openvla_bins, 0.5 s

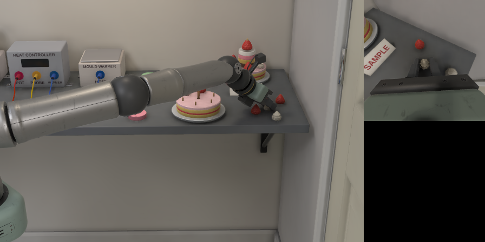R 261 -50 1758, 60 41 68, 60 34 -73, 26. Camera 733, -1 -90 -43

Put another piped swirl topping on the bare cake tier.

124 107 118 127 135 130 58
